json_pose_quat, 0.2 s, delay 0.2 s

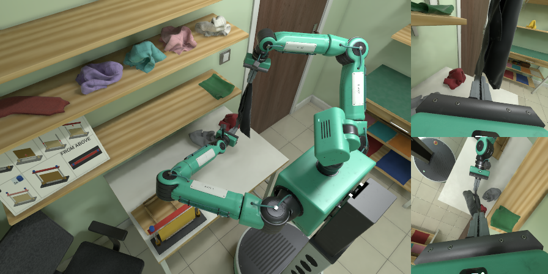R 566 -105 610, 13 15 -98, 73 65 20, 2. L 573 -49 288, 31 -91 -27, -95 -32 -2, 2. Base. Camera -85 673 1405, 50 -39 -77, -63 -78 -1
{"right": {"position": [0.566, -0.105, 0.610], "rotation": [0.031, 0.406, 0.909, 0.094], "gripper": 0.002}, "left": {"position": [0.573, -0.049, 0.288], "rotation": [0.345, 0.644, -0.471, 0.494], "gripper": 0.002}, "base": [0.000, 0.000, 0.000]}

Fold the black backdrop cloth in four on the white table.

{"right": {"position": [0.561, -0.116, 0.590], "rotation": [0.028, 0.318, 0.943, 0.091], "gripper": 0.000}, "left": {"position": [0.570, -0.035, 0.294], "rotation": [0.319, 0.659, -0.501, 0.462], "gripper": 0.000}}
